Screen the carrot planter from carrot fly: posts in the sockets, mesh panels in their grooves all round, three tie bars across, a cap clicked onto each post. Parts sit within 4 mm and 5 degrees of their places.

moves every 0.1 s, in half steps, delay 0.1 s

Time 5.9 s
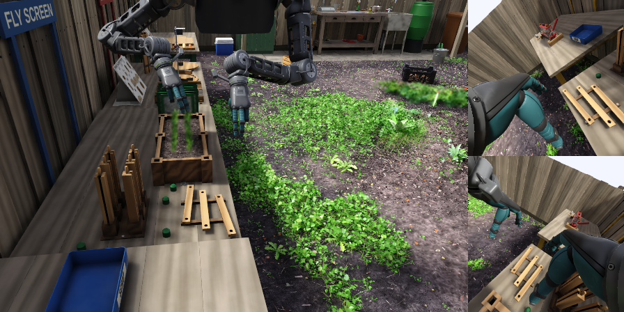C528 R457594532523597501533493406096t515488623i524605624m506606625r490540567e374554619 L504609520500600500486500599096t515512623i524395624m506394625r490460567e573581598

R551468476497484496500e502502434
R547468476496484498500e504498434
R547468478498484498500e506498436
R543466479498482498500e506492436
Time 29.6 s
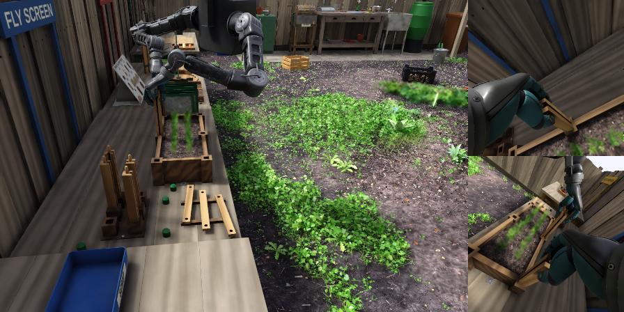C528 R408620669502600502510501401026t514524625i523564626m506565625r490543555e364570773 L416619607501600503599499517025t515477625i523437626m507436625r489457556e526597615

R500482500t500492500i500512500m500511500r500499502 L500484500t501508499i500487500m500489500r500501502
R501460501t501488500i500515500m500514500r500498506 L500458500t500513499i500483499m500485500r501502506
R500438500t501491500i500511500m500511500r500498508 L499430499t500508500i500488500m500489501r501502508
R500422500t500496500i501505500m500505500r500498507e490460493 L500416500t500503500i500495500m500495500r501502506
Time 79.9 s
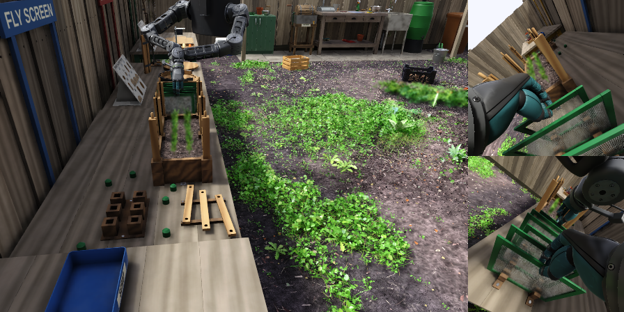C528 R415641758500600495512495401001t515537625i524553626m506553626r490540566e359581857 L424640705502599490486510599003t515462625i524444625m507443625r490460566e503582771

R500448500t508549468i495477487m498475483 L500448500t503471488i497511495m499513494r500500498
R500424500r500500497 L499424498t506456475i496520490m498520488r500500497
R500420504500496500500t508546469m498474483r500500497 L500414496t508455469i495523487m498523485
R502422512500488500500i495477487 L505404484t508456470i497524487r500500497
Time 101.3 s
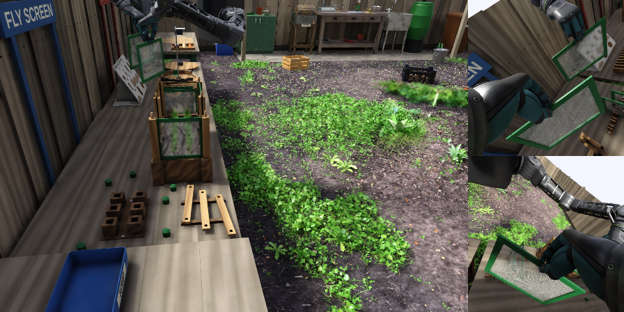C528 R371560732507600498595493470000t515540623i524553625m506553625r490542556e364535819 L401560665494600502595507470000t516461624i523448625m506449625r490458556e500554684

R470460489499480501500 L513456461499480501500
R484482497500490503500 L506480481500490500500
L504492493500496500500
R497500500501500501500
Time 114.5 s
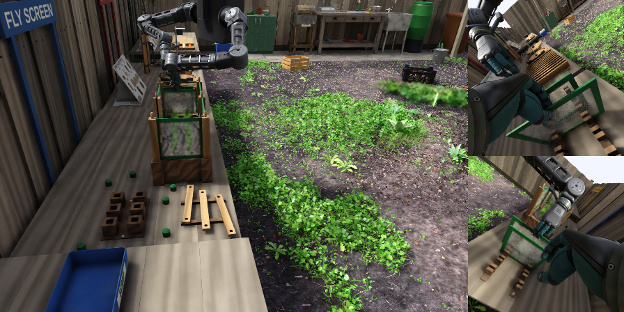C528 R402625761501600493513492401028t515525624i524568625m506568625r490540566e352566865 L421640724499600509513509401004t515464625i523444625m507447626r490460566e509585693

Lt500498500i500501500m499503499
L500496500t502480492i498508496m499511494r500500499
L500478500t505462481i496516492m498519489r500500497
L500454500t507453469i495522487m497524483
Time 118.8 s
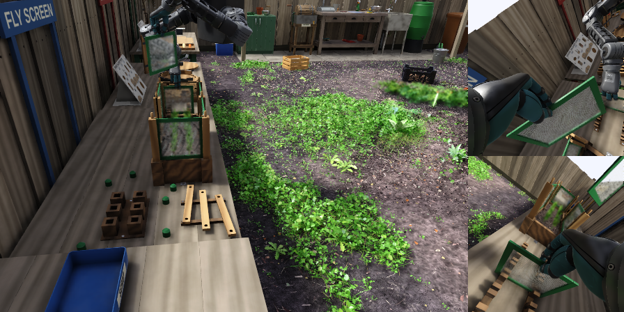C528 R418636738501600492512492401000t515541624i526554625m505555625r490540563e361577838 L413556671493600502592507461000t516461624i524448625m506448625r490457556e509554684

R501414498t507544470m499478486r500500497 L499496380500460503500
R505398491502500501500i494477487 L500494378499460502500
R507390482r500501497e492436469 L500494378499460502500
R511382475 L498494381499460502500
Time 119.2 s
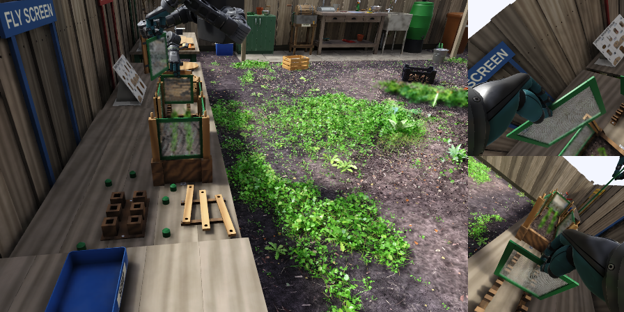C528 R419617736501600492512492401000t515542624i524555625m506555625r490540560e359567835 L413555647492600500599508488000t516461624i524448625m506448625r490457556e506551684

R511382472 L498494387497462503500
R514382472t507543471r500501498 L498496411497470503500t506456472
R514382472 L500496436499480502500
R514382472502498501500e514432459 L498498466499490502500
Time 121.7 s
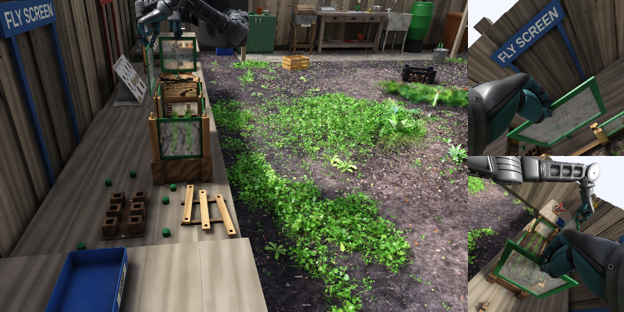C528 R431561682501600493513493401000t515542624i525555625m506555625r490543555e371538775 L419554586490599498599510510000t516461624i524448625m506448625r490457556e504547641

B513524500
B506511500
Ri494476487m498477485
hold
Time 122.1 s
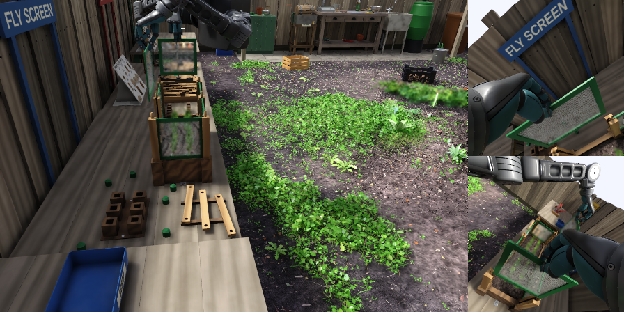C528 R432561672501600493513493401000t515542624i525555625m506555625r490543555e372538767 L420554576490599498599510510000t516461624i524448625m506448625r490457556e505547634

hold
hold
hold
hold
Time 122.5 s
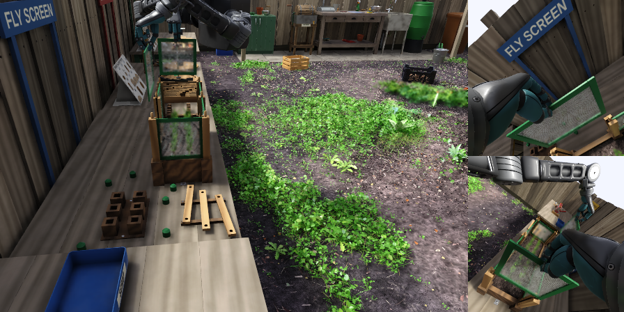C528 R432561673501600493513493401000t515542623i523555625m506555625r490543555e372538768 L419554577490599498599510510000t516461624i524448625m506448625r490457556e505547634

hold
R501506498497500497500 L503516497
R501514498493498496500 L507532495
R503528500494498495500 L510546495
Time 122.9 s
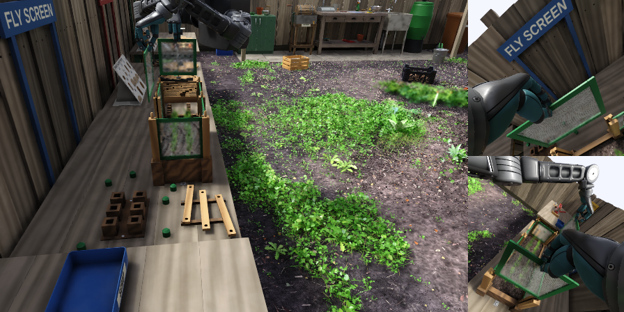C528 R432562672502600491513491401000t515542623i523555625m506555625r490543555e371540769 L420557576490599498599510510000t516461624i524448625m506448625r490457556e506549634

R503536500497500497500 L508546497
R501538498 L505544497
R500532500 L501540498t505457472m497525482
R500526500 L501536498
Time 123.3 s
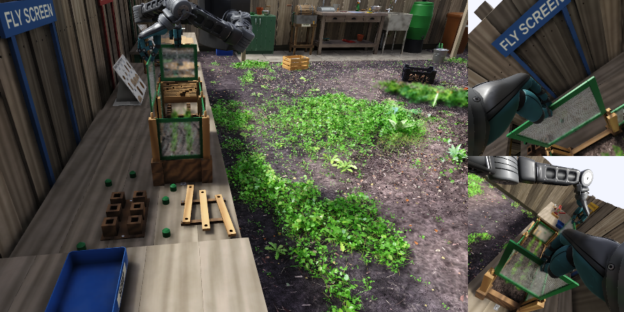C528 R432569672503599489513489401000t515542623i523555625m506555625r490543555e370544769 L421566576490599498599510510000t515461624i524448625m506448625r490457556e509553634

R500520500t508542472 L500530500
R500512500 L500524500
L500520500
L500512500
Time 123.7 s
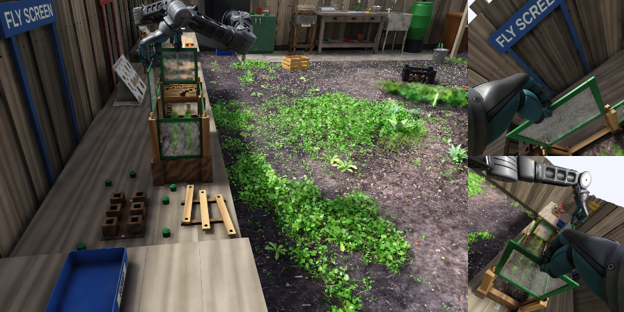C528 R432572672503599490513489401000t515542624i523555625m506555625r490543555e370546770 L421571576490599498599510510000t515461624i524448625m506448625r490457556e511555634

hold
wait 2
L500500500501500498500
hold
hold
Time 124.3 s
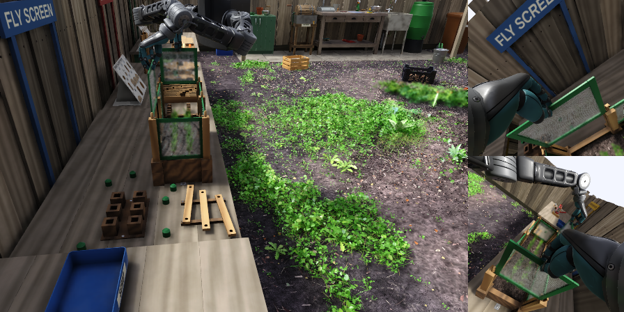C528 R432572672503599490513489401000t515542624i523555625m506555625r490543555e370546770 L421572576491600498599509510000t515461624i524448625m506448625r490457556e511556634

hold
R502524501 L500524500
R502552501 L499552502
R502580501 L500582500
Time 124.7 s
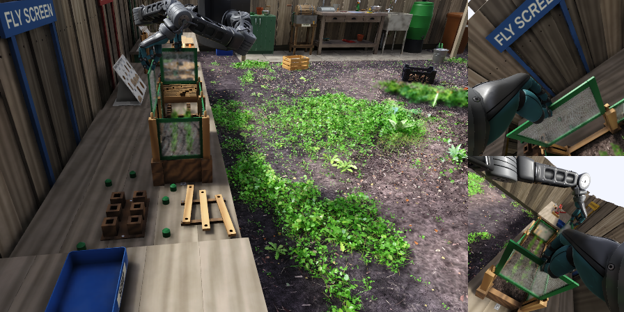C528 R432575672503599490513489401000t515542624i523555625m506555625r490543555e370548770 L421575576491600498599509510000t515461624i524448625m506448625r490457556e512557635

R502592501e495544512 L500592500
R502600501e499544507 L501600498
R503600500t507542473e501546508 L502600501e519530506
R503598500e503550505 L500602503
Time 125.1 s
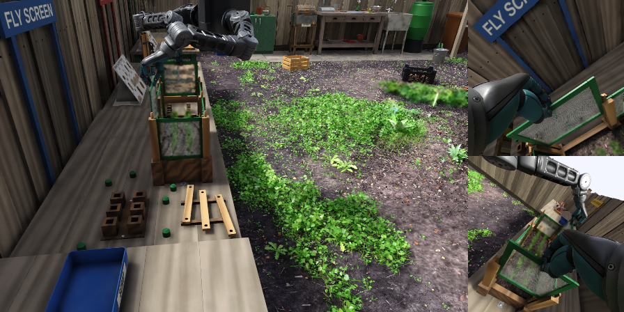C528 R432594673503599490513489401000t515542624i523555625m506555625r490543555e370557771 L421593576491600498599509510000t515461624i524448625m506448625r490457556e515564636

R501588498498500499500e506546505 L500590500
R500574500 L500576500
R500556500 L500554500
R500538500 L500538500
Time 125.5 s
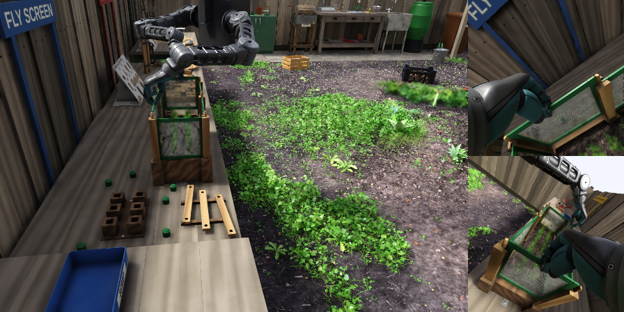C528 R433610673503599489513489401000t515542624i523555625m506555625r490543555e371565773 L421610576491600498599509510000t515461624i524448625m506448625r490457556e515569637

R501528498 L498526499
R500514500 L500514500
hold
hold
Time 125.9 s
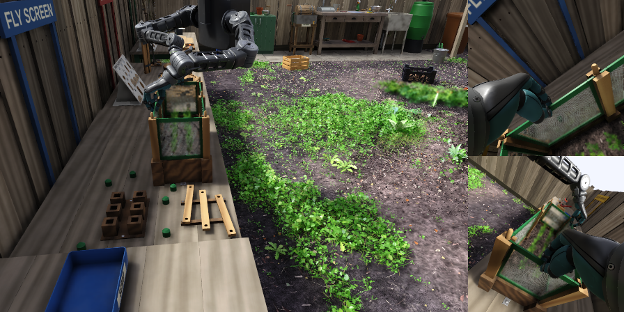C528 R432615673503599489513489401000t515542624i523555625m506555625r490543555e371567773 L421615576491600498599510510000t515461624i524448625m506448625r490457556e515570637

hold
hold
Rt503523489i498487494m499487493 Lt501476489i497512494m498514492
R502500501t499500500i500499500m500499500 Lt500499500i500501500m500501500
Rt500498500i500502500m500502500 L502502501t500502500i500498500m500498500
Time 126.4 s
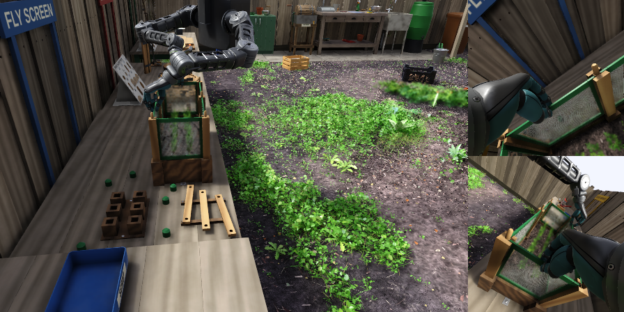C528 R432615673503599489513489401000t515540624i523555625m506555625r490543555e371567773 L421614576491600498599510510000t516462624i524448625m509448626r490457556e515570637

R502494501t500497500i500504500m500504500 L502496501t500503500i500495500m498496500
R502474501t501490500i500511500m500511500r500499503 L502476501t499509499i500490499m500488499r500501502
R499450502t501475500i500523500m500523500r500498506 L500452503t499523499i500477499m500474498r500501505
R489442506500498500500t501479500i500518500m500518500r500498508 L498442511t499519500i500480500m499479499r500501506
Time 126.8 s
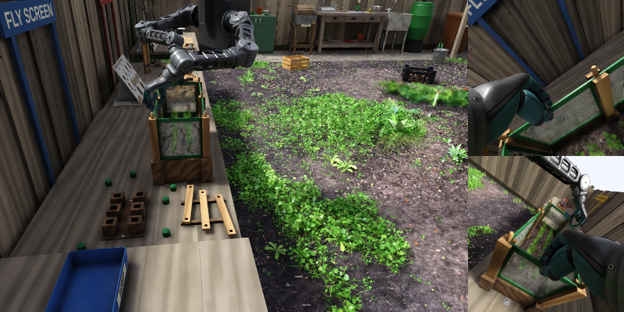C528 R433610673503599489513489401022t515530624i523567626m506567625r490542558e371565773 L421610576491600498599509510021t515472624i524436624m507435625r490458558e516569637

R477452517502496501500t500487500i500510500 L495450524500504500500t500512501i500487501m499487500r500501506
R457470534502494501500m500502500r500499504e470474543 L489472552500508497500t500502501m499498501r500501505
R439484545502492501500i501500500r500500503e463480563 L485486572500510497500r500501504
R420490558504492501500e459484584 L481494595501514496500
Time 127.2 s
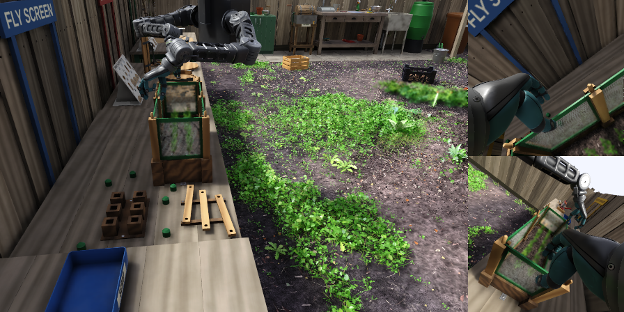C528 R425603679503599490516489402046t515517624i523577625m506577625r490540565e365560780 L419603585492600498599508506045t515483625i524423625m506423625r490459565e519567637

R411492565504490501500e462484592 L479496609501516496500
R404490570503488503500e466480600 L478494616500518494500
R403492572503488503500 L477496618501518493500
R403490572504488501500 L477494618502518494500
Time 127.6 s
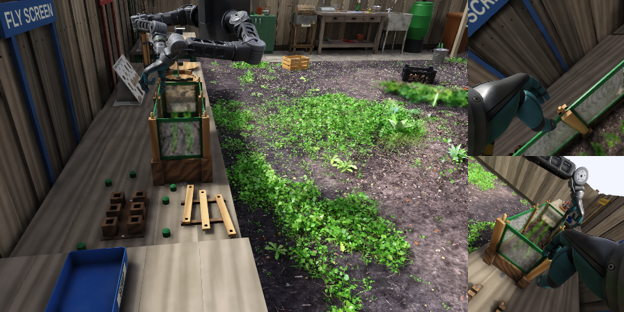C528 R407601692502600492524491403046t515517624i524577625m506577625r490541566e358557800 L415602607496600498600504495045t515483625i524423625m506423625r490460566e524567637

R404490570504488501500 L477494615502518494500
R404490570506490502500 L478496613501518496500e493500499
R404492570506490502500 L479496606501516496500e486500498
R404492570504488501500 L483496583501512496500e487504499
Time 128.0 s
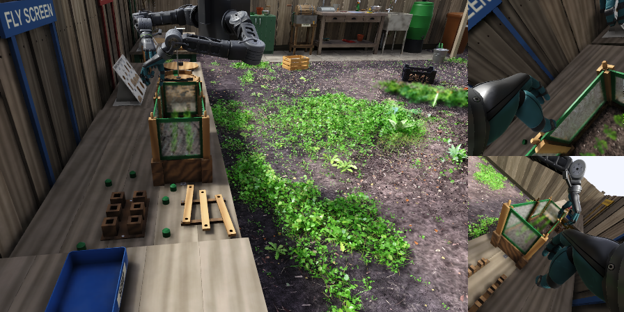C528 R388599707502600495531495405046t515517624i524577625m506577625r490541566e357555819 L411601630499600499599501483045t515483625i524423625m506423625r490460566e522567637

R404492567503488503500 L488496559503510497500e484504500
R405490569503488503500 L494498532
R405490569504488501500
R404492570504488501500
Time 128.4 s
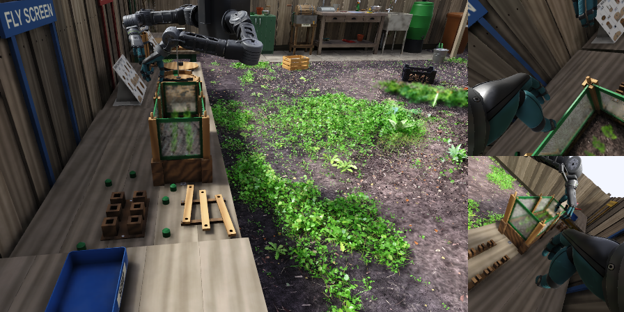C528 R369597721501600497539496408046t515517624i524577625m506577625r490541566e359555833 L409601638500600500598500479045t515483625i524423625m506423625r490460566e520567637

R403490569504488501500
R405490569504488501500e510490538
R411492565504490501500
R428494552503492503500
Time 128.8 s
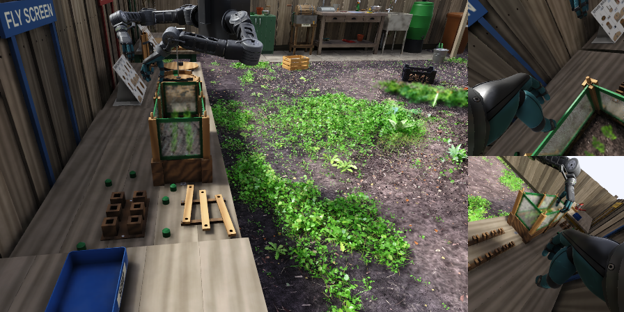C528 R350595735501600499546498411046t515517624i524577625m506577625r490541566e361554841 L409601638500600500598500479045t515483625i524423625m506423625r490460566e520568637

R450496536503494503500
R474498517
hold
R500500500
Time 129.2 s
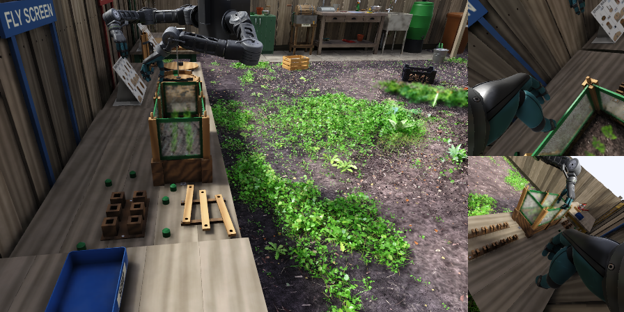C528 R343595740500600500548500412046t515517624i524577625m506577625r490541566e361553842 L409601638500600500598500479045t515483625i524423625m506423625r490460566e520568637

hold
hold
hold
hold
L499500502
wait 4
B501502504
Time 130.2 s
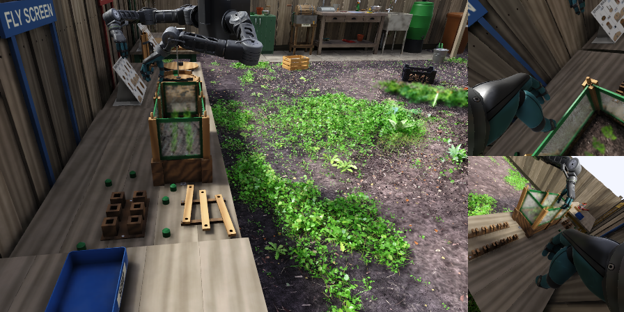C528 R343595740500600500548500412046t515517624i524577625m506577625r490541566e361553842 L409601638500600500598500479045t515483625i524423625m506423625r490460566e520568637

B503506511
B506511520
B509517529
B513522537
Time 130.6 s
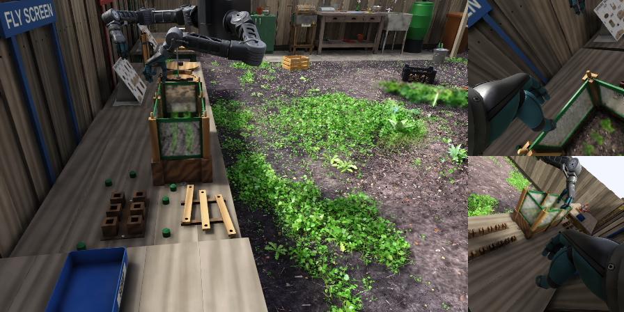C528 R345595730500600500552500415046t515517624i524577625m506577625r490541566e359553832 L416601631500600500599500483045t515483625i524423625m506423625r490460566e527568635

B517526545
B520530552
B524535559
B529539565
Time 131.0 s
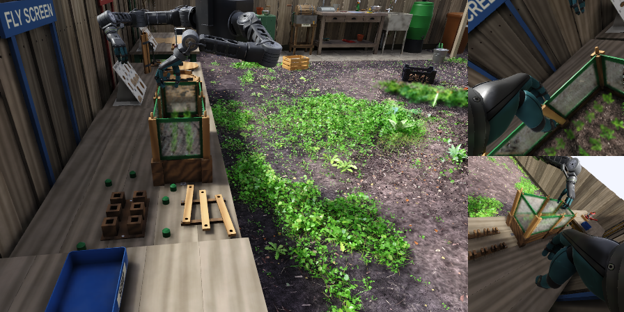C528 R354595697500600500564500423046t515517624i524577625m506577625r490541566e353553800 L438601609500600500600500497045t515483625i524423625m506423625r490460566e547568628

B534542571
B539543576
B545544580
B550544584
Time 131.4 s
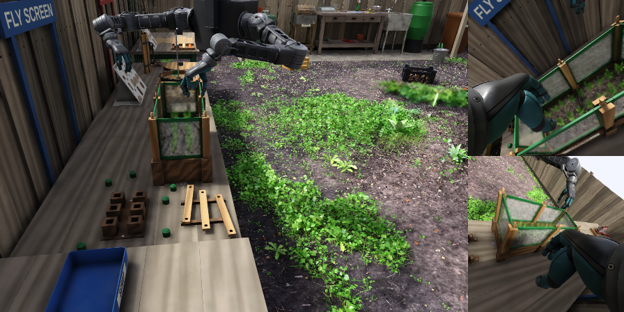C528 R371595649500600500578500438046t515517624i524577625m506577625r490541566e349553749 L472601579500600500598500518045t515483625i524423625m506423625r490460566e575568621

B555544587
B560542589
B563539590
B566535591
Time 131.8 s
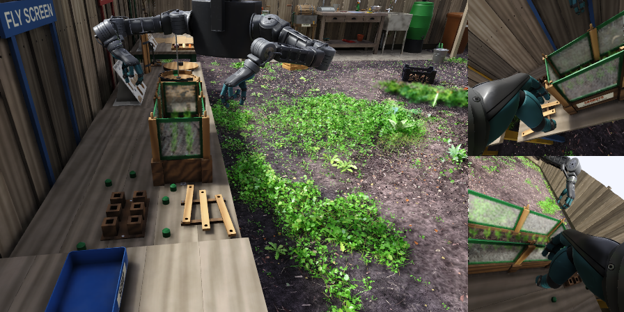C528 R399595594500600500591500459046t515517624i524577625m506577625r490541566e353553686 L513601551500600500591500541045t515483625i524423625m506423625r490460566e603568617

B567530591
B568525589
B566521586
B565516583
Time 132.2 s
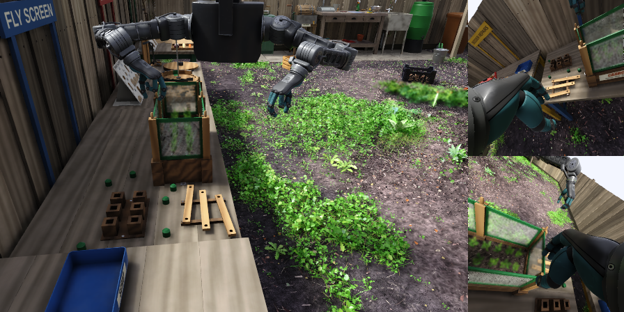C528 R432595545500600500598500482046t515517624i524577625m506577625r490541566e365553623 L553601532500600500578500563045t515483625i524423625m506423625r490460566e624568618

B562511580
B558507576
B552503570
B547500564
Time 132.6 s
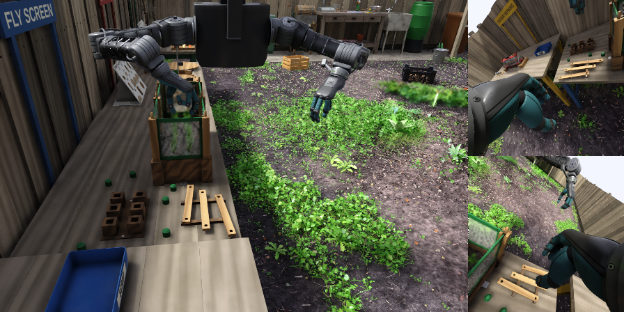C528 R464595511500600500600500504046t515517624i524577625m506577625r490541566e382553573 L585601524500600500563500578045t515483625i524423625m506423625r490460566e636568623

B541499557
B536498551
B530496543
B524496535
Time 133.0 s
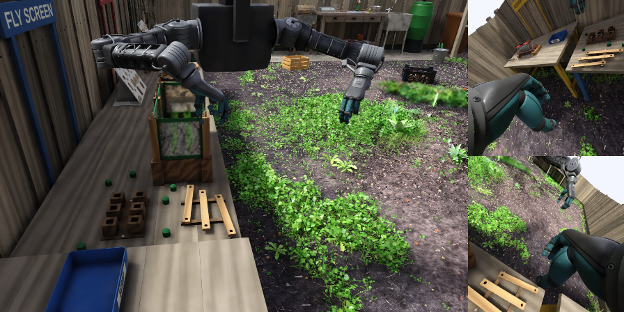C528 R487595492500600500598500518046t515517624i524577625m506577625r490541566e396553541 L605601523500600500551500586045t515483625i524423625m506423625r490460566e641568628

B517497526
B511498518
B505498510
hold
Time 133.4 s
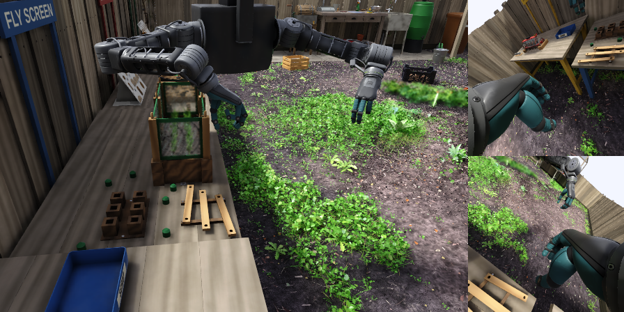C528 R496595486500600500597500524046t515517624i524577625m506577625r490541566e402553530 L612601524500600500546500589045t515483625i524423625m506423625r490460566e641568631

hold
hold
hold
hold
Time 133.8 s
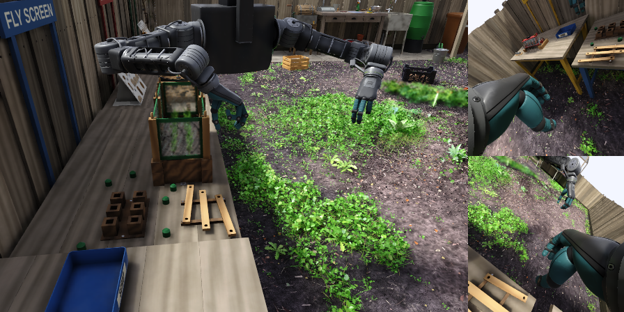C528 R496595487500600500597500524046t515517624i524577625m506577625r490541566e402553530 L612601524500600500546500589045t515483625i524423625m506423625r490460566e641568631

hold
hold
R500524500 L500526500
R499550502 L500556500
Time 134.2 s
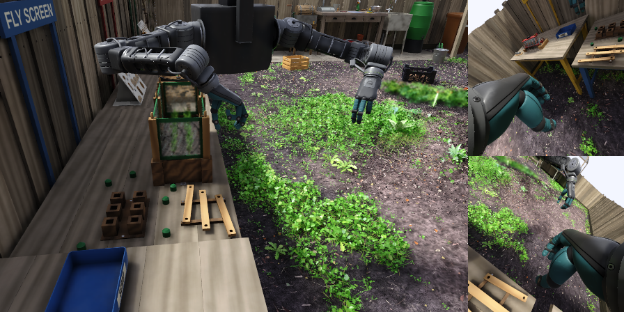C528 R496596486500600499597500524046t515517624i524577625m506577625r490541566e402554530 L612602524500600500546500589045t515483625i524423625m506423625r490460566e641568631

R498582504 L499588502
R500596504 L502604501
R500608504 L502614501
R500608504e506528501 L502616501
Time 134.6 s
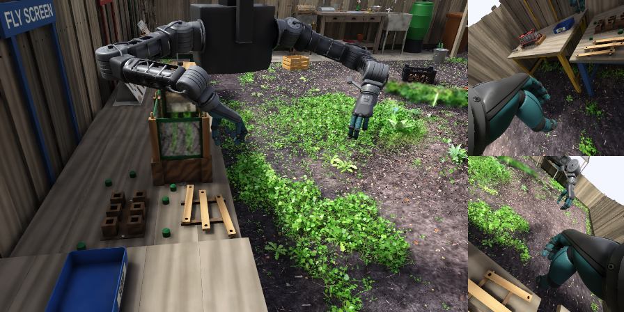C528 R495614487500600500597500524046t515517624i524577625m506577625r490541566e402560531 L612621524500600500546500589045t515483625i524423625m506423625r490460566e640574632

R498608504501500498500 L500616500
R499608502 L500618500
R498610504 L500616500
R502610505 L502616501e480536490
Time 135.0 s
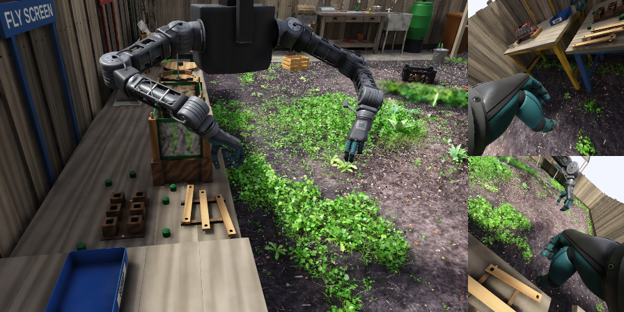C528 R495636488500600500597500524046t515517624i524577625m506577625r490541566e404567531 L612645524500600501546500589045t515483625i524423625m506423625r490460566e636582632

R500608504 L503612499e479534488
R501608503 L503606499
R499604502 L500584500
R499598502e530538499 L499560502
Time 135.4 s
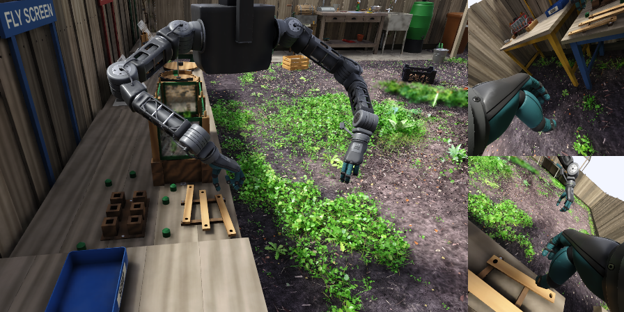C528 R495658489500600500597500524046t515517624i524577625m506577625r490541566e409576532 L612666524500600500546500589045t515483625i524423625m506423625r490460566e632589629

R501576503 L500530500
R502552501
R500526500
R500510500 L500498500
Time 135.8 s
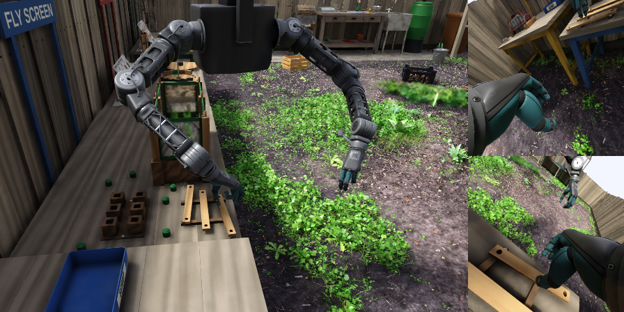C528 R495670489500600500597500524046t515517624i524577625m506577625r490541566e413581532 L612670524500600500546500589045t515483625i524423625m506423625r490460566e630591628

R498500499500500500500
hold
hold
R496512500500502500500t500505500i500495500m500495500
R492526498501504498500 L501498498
